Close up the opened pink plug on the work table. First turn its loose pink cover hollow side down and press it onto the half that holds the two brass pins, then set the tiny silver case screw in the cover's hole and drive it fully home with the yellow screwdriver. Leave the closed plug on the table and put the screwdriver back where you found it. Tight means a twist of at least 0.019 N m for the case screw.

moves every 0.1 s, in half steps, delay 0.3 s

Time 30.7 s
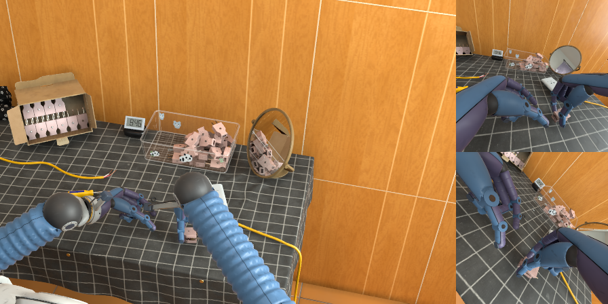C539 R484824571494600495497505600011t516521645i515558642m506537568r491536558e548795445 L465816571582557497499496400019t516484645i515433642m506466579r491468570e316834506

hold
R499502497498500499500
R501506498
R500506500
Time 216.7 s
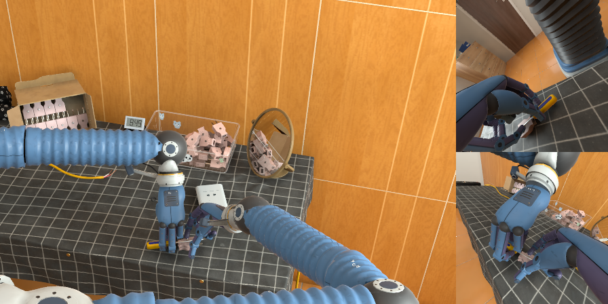C539 R490823560451587491474495597027t516511644i515572642m506534582r492524571e572734439 L475825562500600500487500599011t515473645i524446642m506448642r491464558e358757562

hold
hold
L499496497
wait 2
L497496496
hold
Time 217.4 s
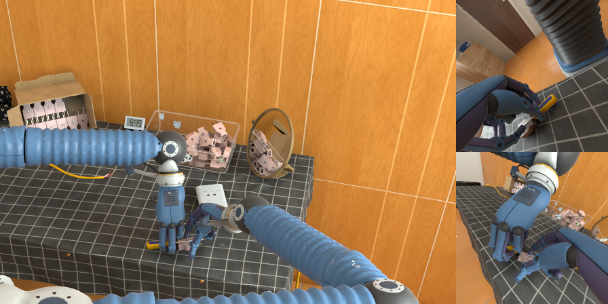C539 R490823560451587491474495597027t516511644i515572642m506534582r492524571e572734439 L475825562500600500487500599011t515473645i524446642m506448642r491464558e358757562

L499496497
L499496497
hold
hold
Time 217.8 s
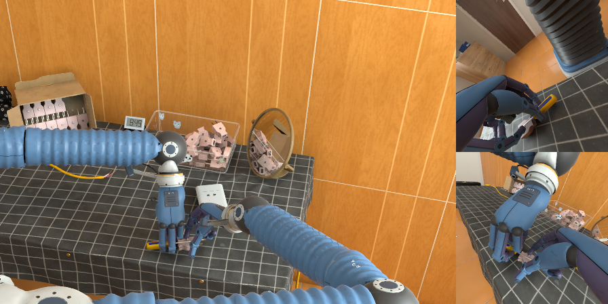C539 R490823560451587491474495597027t516511644i515572642m506534582r492524571e572734439 L475825562500600500487500599011t515473645i524446642m506448642r491464558e358757562

hold
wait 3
R499496497497500501500
hold
hold
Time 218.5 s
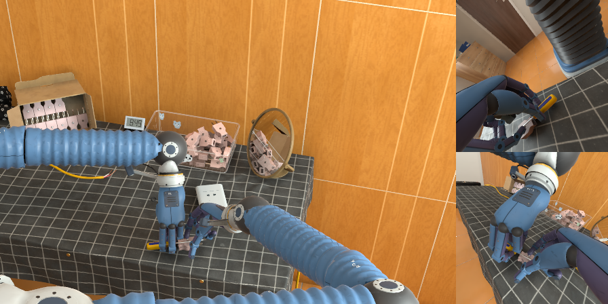C539 R490823560451587491474495597027t516511644i515572642m506534582r492524571e572734439 L475825562500600500487500599011t515473645i524446642m506448642r491464558e358757562

hold
R497496496
hold
hold
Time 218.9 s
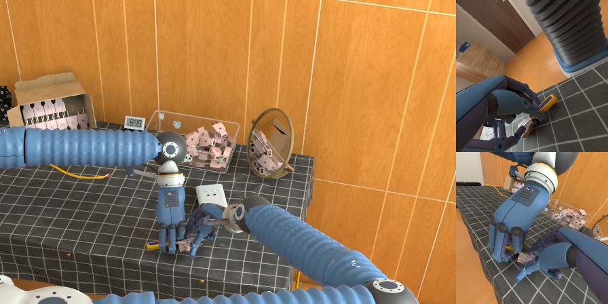C539 R490823559451586490475496597027t516511644i515572642m506534582r492524571e572734439 L475825562500600500487500599011t515473645i524446642m506448642r491464558e358757562

Lt503472497
hold
hold
hold
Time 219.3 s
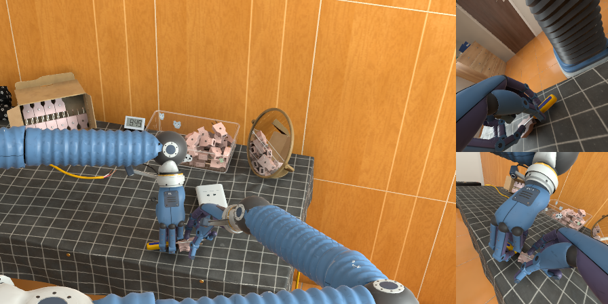C539 R490823559451586490474496597027t516511644i515572642m506534582r492524571e572734438 L475825562500600500487500599011t515473645i524446642m506448642r491464558e358757562

hold
L500496496
L500494491501498503500
L500494491
L499494493500500500500
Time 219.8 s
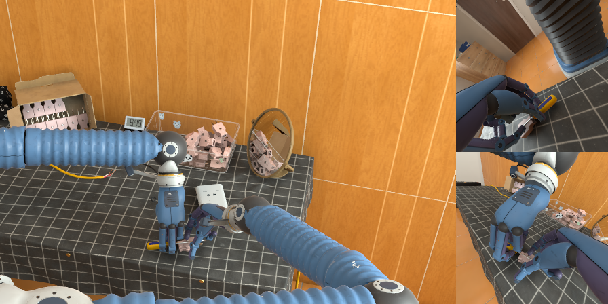C539 R490823559451586490475496597027t516511644i515572642m506534582r492524571e572734438 L475825562500600500487500599011t514473645i524446642m506448642r491464558e358757562

L500496496
L500496496499500502500
L500496496500500504500
L501496498499500506500
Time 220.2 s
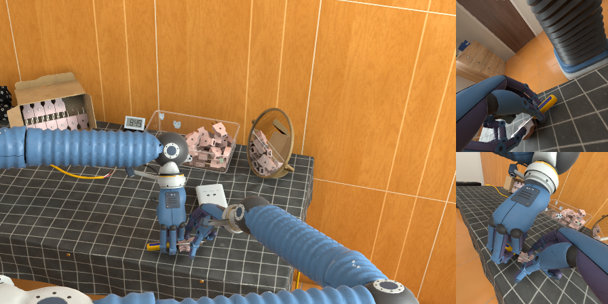C539 R490823559451586490474496597027t516511644i515572642m506534582r492524571e572734438 L476825560499600500486500599011t514473645i524446642m506448642r491464558e358757562

L500498500499500506500
hold
L499498497498500504500
L499498497498500504500
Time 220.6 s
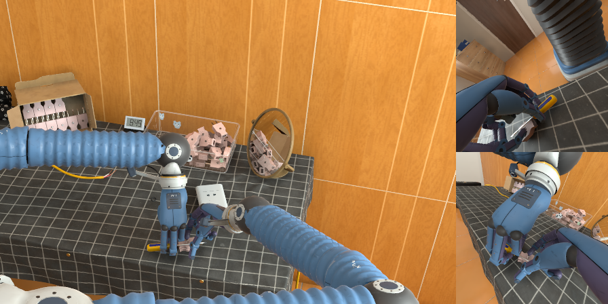C539 R490823559451586490474496597027t516511644i515572642m506534582r492524571e572734438 L476825560496600500486500599011t514473645i524446642m506448642r491464558e360757561

L499498497500500504500
hold
hold
L497498501
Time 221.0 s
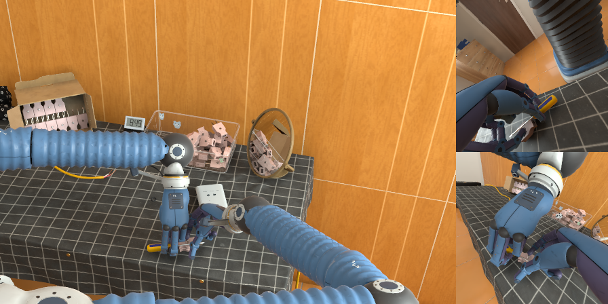C539 R490823559451586490474496597027t516511644i515572642m506534582r492524571e572734439 L476825560493600498486501599011t514473645i524446642m506448642r491464558e362757561

hold
hold
hold
hold
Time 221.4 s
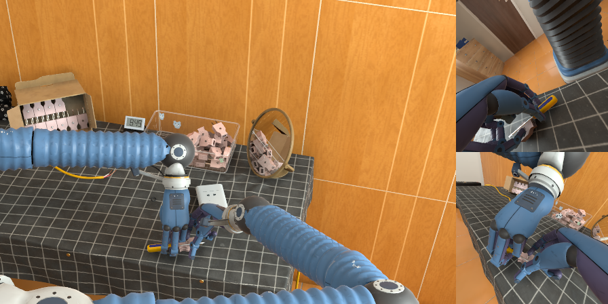C539 R490823559451586490475496597027t516511644i515572642m506534582r492524571e572734439 L476825560492600499486500599011t514473645i524446642m506448642r491464558e362757561

R499496497503498499500
hold
R497494496
hold
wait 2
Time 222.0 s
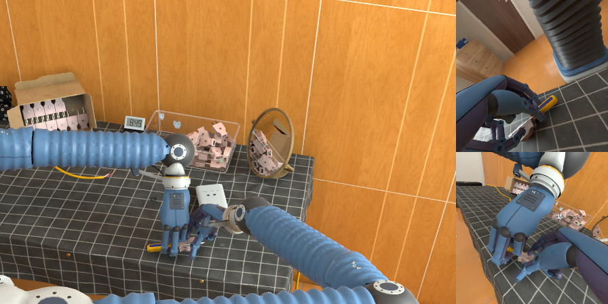C539 R490823559451587491474495596027t516511644i515572642m506534582r492524571e572734438 L476825560492600499486500599011t514473645i524446642m506448642r491464558e362757561

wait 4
R498492499498502499500 Lt505472497m500508497
R498490499
R499484497
R499482497
R501480498
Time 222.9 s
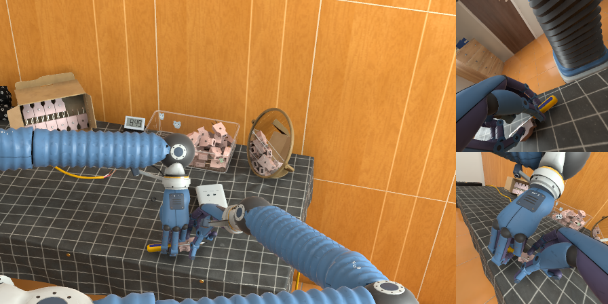C539 R490822559451587491474496597027t516511644i515572642m506534582r492524571e572734438 L476825560492600499486500599011t514473645i524446642m506448642r491464558e362757561

R501480498
R501486498
hold
hold
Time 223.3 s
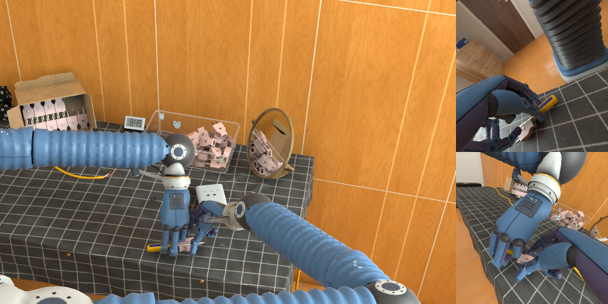C539 R490820559451587491475496597027t516511644i515572642m506534582r492524571e572733437 L476825560492600499486500599011t515473645i524446643m506448642r491464558e362757561

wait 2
R502488501t499500500i500499500m501501499r500508499 L498490499
R504482502t499504500i500495499m501501497r500507499 L498484499
R505484504499500502500t499501500i500499500m501500499r499506500 L495478497
R502492505497500505500t499502500i500498500m500500499 L489476495
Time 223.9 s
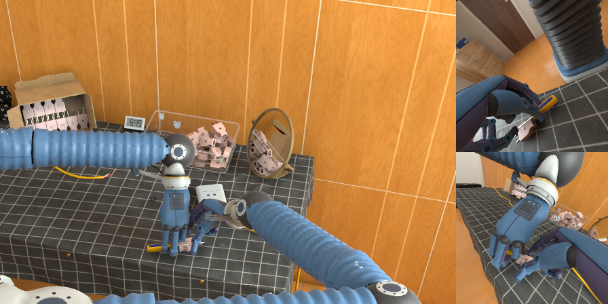C539 R491819558451587491474496597027t516511644i515572642m506534582r492524571e572733436 L476825560492600499486500599011t515473645i524446643m506448642r491464558e362757561

R501498507497500507500t499499500i500501501 L477474493
R502500510497500505500 L466476488497498501500e471494511
R502500510497500505500i500501500 L463474485489490504500
R501498507497500505500 L466474482480480510500
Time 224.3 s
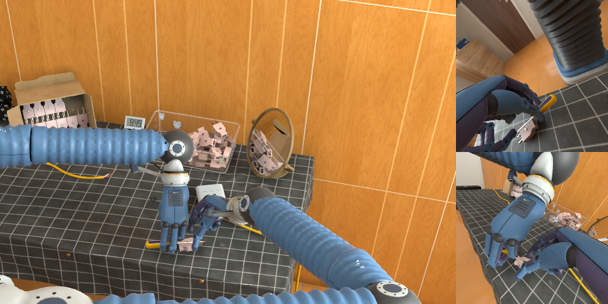C539 R492816559449586490474496597024t516513644i515570642m506534581r491531570e572733436 L475822560492600499486500599011t515472645i524446643m506448642r491464558e361755561

R503498508497500505500 L473472483474476512500
R503498508497500505500 L477474483473476511500
R503500508497500507500 L484476486473476511500
R503500508497500507500 L491476491474474514500e496518494
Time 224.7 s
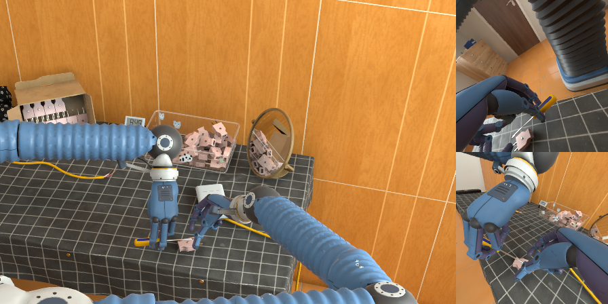C539 R492817561446583488475497597024t516513645i515570642m506534581r491531571e572735438 L468817556489599491479506598011t515472645i524446643m506448642r491464558e353755564

R500498509497500505500 L496478494474474514500e501516494
R500498509497500505500 L502478496474476512500e503518493
R501500507497500505500 L504480495473476511500t504473497i496518492m500509496e504524491
R500502504497500505500 L505480498473476511500
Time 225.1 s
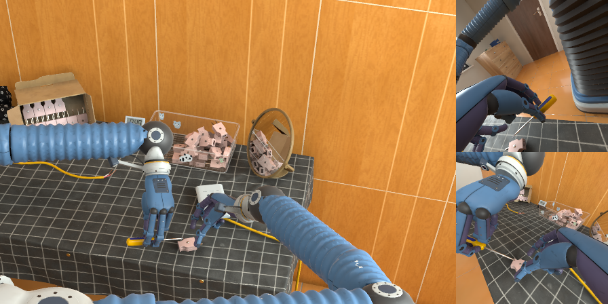C539 R493818563442580486475498597024t516513645i515570642m506534581r491531571e571737439 L465812553483594470460522589011t515472645i524445643m506448642r491464558e349759563

R496504503498500504500 L504480500474474512500
R493510501 L506480501474474512500
R491510500 L508480502474476512500
R490510498 L510484502474476512500
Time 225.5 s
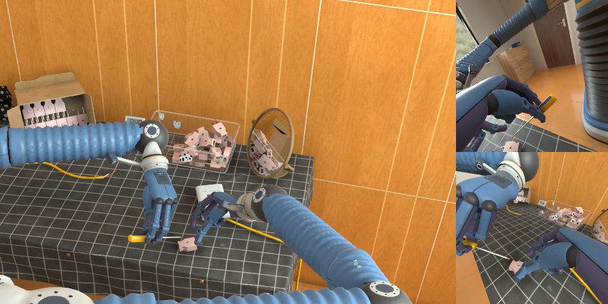C539 R493818565438577484474499597024t516513645i515570642m506534581r491531571e571739441 L466808551482584449443533575011t515472644i523445643m506448642r491464558e348763562

R493506497 L509484504474474512500e497520492
L510484507474474512500e494520493
R498496499500500500500e498500510 L509486509474474512500e495524491
L512488508473474511500e499540484
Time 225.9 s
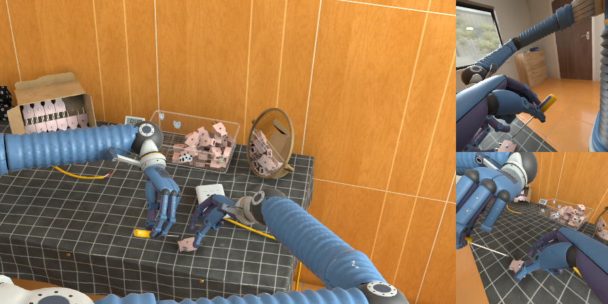C539 R492821565438577484474499597024t516513645i515570642m506534581r491531571e570740442 L468804551485572432427539557011t515472644i523445643m507448643r491464558e346768561

L513486510473474510500e499548479
L514490509475476510500e498546481
L515492511474476512500
L516490514474474512500e498538481
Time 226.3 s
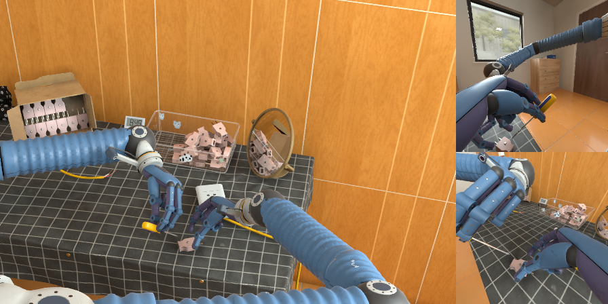C539 R492821565438577484474499597024t516513645i515570642m506534581r491531571e570740443 L471800552494556418415540534011t515472644i523445643m507448643r491464558e343773559

L515492516474474512500e496546476
L513496515474474512500
L515498516473474511500
L516496518474474512500
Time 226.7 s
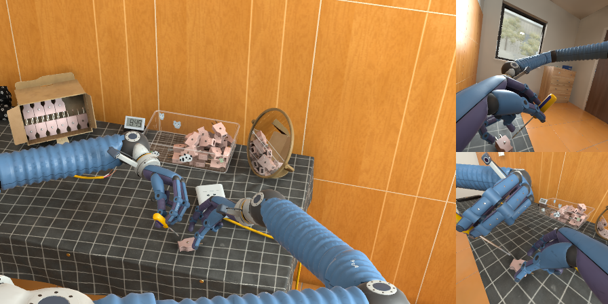C539 R492821565438577484474500597024t516513645i515570642m506534581r491531571e570740443 L475798554505540408408537511011t515472644i523445643m507448643r491464558e341781556

L517500517474476512500e494532480
L514500518474476512500e497542474
L516502518474474512500e494538475
L515502520475474510500e491526482
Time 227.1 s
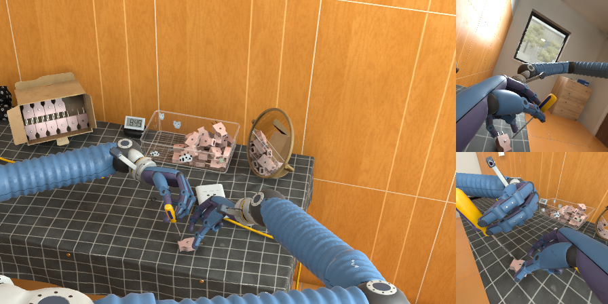C539 R492821565438577484474499597024t516513645i515570642m506534581r491531571e570740443 L480797558520523405405527487011t515472644i523445643m507448643r491464558e338788553

L516504518475474510500e491518487
L514506518475476510500t503473497i497518492m499510495e491514491
L507502512483484508500e496510494
Le504506497
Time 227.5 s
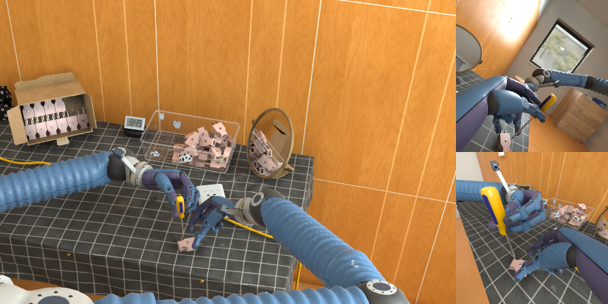C539 R492821565438577484474499597024t516513645i515570642m506534581r491531571e570740443 L484797562535508407407514466011t515472644i523445643m507448643r491464558e335794549

hold
L499496497
hold
hold
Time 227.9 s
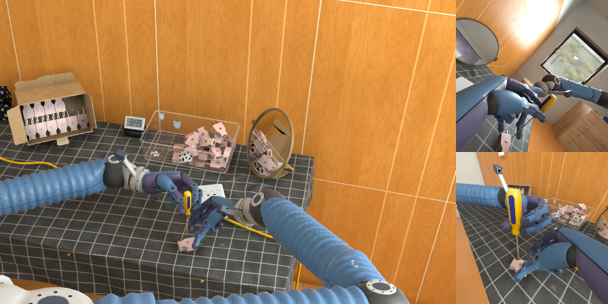C539 R492822565438577484474500597024t516513645i515570642m506534581r491531571e570740443 L487798565545499411411504455011t514472644i524445643m506448642r491464558e332796548

hold
R495510497498498499500i500499500
R490522498t499504500i500495499m500500498r500501498
R490524498t499501500i500498500m500500499r501500500
R496516498t499501500i500498500
Rt499500500i500501501r500500501
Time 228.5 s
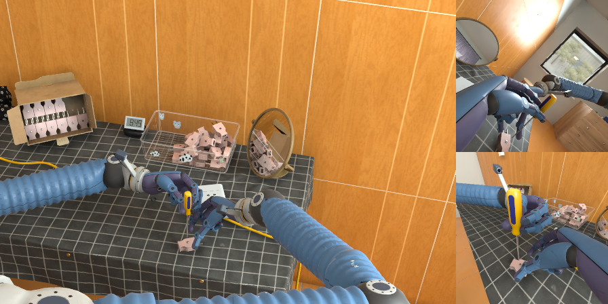C539 R492822565438577483474500597024t516513645i515570642m506534581r491531571e570740443 L487798565546499411411505454011t514472644i524445643m506448642r491464558e332796548

hold
hold
hold
Rt499501500i500497500
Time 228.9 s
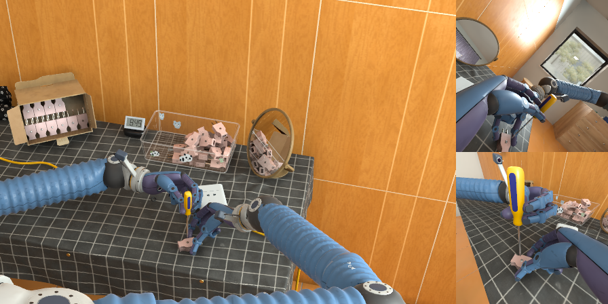C539 R491827565438576483474500596022t516514645i515567642m506535581r492531570e569742444 L487798565545499411411505455011t514472644i524445643m506448642r491464558e332796548

Rt499505500i500494500
Rt499508500i500494500
Rt499510500i500493500
Rt499500500i500497499
Rt499502500i501492497m501499499r500500499
Rt499507501i501489496m501500496r500500496
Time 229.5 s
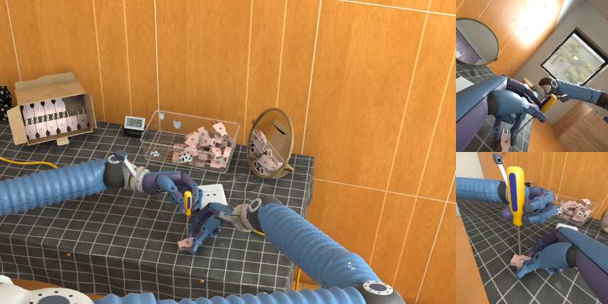C539 R491827565438577483474500596017t516517645i515564643m506535580r491532570e569742444 L487798565546499411411505455011t514472644i524445643m506448642r491464558e332796548

Rt499512501i501489496
Rm500500496r500500496
Rm500500496r500501496
hold
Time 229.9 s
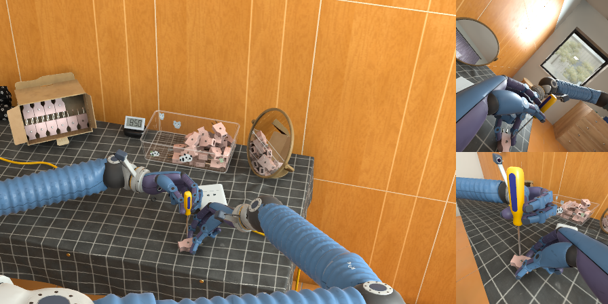C539 R491827565438577483474500596016t516517645i515561642m506535580r491532569e569742444 L487798565546499411411505455011t514472644i524445643m506448642r491464558e332796548

Rm500500496r500501497
Rr500501497
hold
Rm501500496r500501497
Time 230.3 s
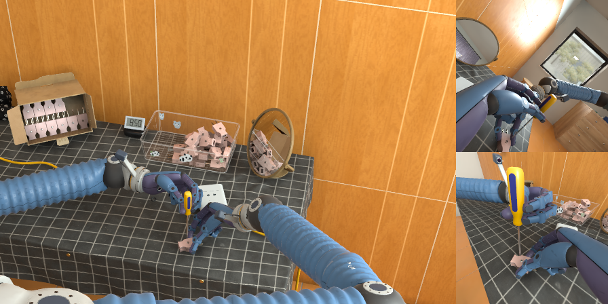C539 R491827565438577483474500596014t516519645i515561642m506535577r491533563e569742444 L487798565546499411411505455011t514472644i524445643m506448642r491464558e332796548

hold
Rm501500496r500501497
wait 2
Rm500500496r500501500
hold
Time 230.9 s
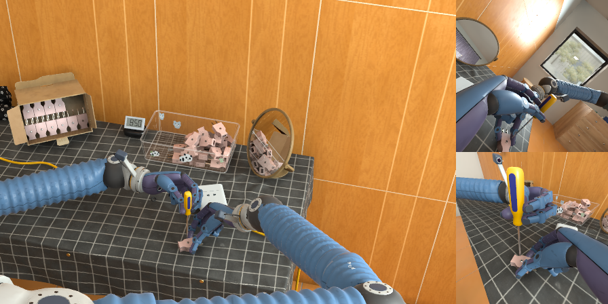C539 R491827565438577483474500596014t516519645i515561642m507535574r491534558e569742444 L487798565546499411411505455011t514472644i524445643m506448642r491464558e332796548

hold
Ri501490497m500500496 L495496497500486500500
L492498494500470500500e460534477
L490500493501464498500e453548465
Rm501501496 L490498493501464498500e458542467
R498498499 L492498494500464500500e458530476
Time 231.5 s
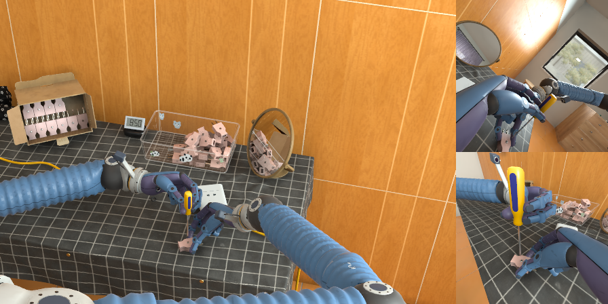C539 R491827565438577483474500596015t516519645i515561642m506536571r491536558e569742444 L487798565551499414414504449011t514472644i524445643m506448642r491464558e331797547

L492498494500464500500i497517492m499511494e459518483
L491500491501464498500e461512488
L491498491501464498500
L493498490499464497500
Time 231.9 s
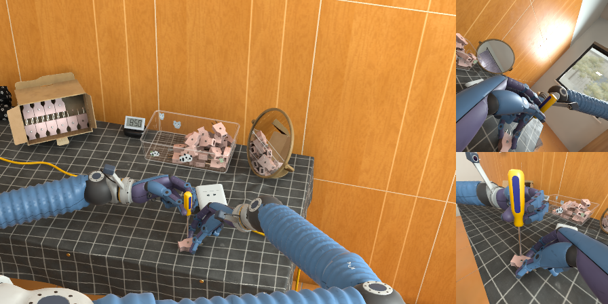C539 R491827565438577483474500596015t516519645i515561642m507537568r491536558e569742444 L487799565572500431431505428011t514472644i524445643m506448642r491464558e319805542

L495496491499464497500
L493498490500464500500
L495498491500464500500
L496500489500464500500e504490506
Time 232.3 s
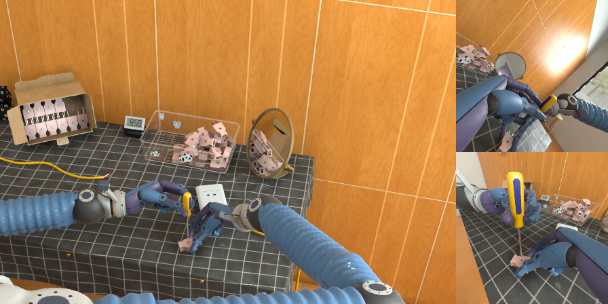C539 R491827565438577483474500596015t516519645i515561642m507537568r491536558e569743444 L486799565588499452452506413011t514472644i524445643m505448642r491464558e311805541

L497500488500466500500e511508494
L497498488500466500500e518516491
L499500488501464498500
L498500490501464498500e531548466
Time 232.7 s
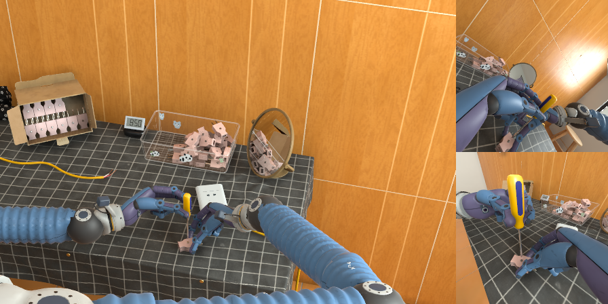C539 R491827565438577483474501596015t516519645i515561642m507537568r491536558e569742444 L486800564597499476476505403011t514472644i524445643m505448642r491464558e308799545

L501498489500464500500e537554458
L501498489500464500500e544550459
L501498489501464498500e547546460
L501498489501464498500e553546458
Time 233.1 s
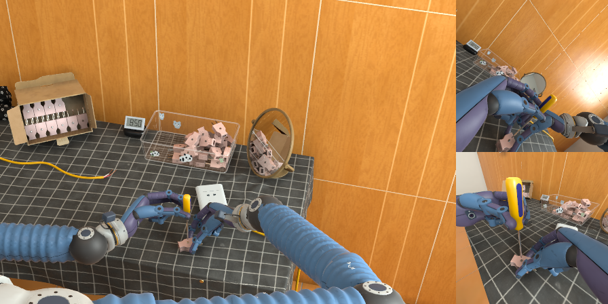C539 R491827565438577483474501596015t516519645i515561642m507537568r491536558e569743444 L486800564600499501501506400011t514472644i524445643m505448642r491464558e311805541

L502498490501462498500e560544457
L504498491500462500500
L505498489500466500500
L503496493501478498500
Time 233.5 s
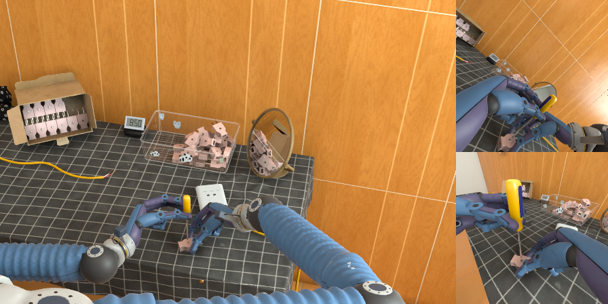C539 R491827565438577483474501596015t516519645i515561642m507537568r491536558e569742444 L486801563596499527527506404011t514472644i524445643m505448642r491464558e319814533

L501496498
hold
hold
L499496497500500500500
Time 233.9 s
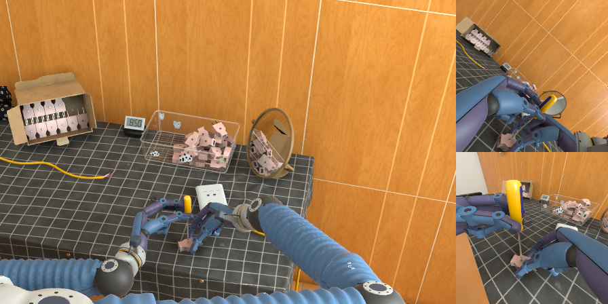C539 R491827565438577483474500596015t516519645i515561642m507537568r491536558e569742445 L486801563589498545545506411011t514472644i524445643m505448642r491464558e330821525

hold
hold
hold
hold
L499498497
